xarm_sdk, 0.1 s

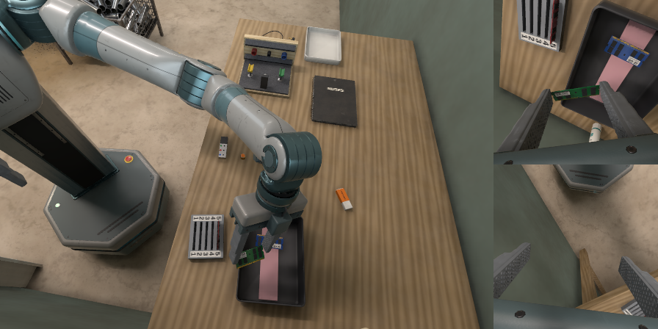R 440 -44 1091, 0 0 -100, 0 100 0, 128. L 800 270 956, 14 -39 -91, 35 88 -32, 69. Camera 849 188 1512, -33 34 -88, 68 73 3
right.set_servo_cartesian([439.6, -43.8, 1090.5, -179.9, -0.1, -179.9])
right.set_gripper_position(850)
left.set_servo_cartesian([799.5, 270.5, 955.9, -160.6, 15.1, 163.7])
left.set_gripper_position(457)

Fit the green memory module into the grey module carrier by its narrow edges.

right.set_servo_cartesian([439.6, -43.7, 1090.5, -179.9, 0.0, -180.0])
left.set_servo_cartesian([779.7, 260.8, 956.8, -159.0, 5.9, 171.0])
left.set_gripper_position(438)
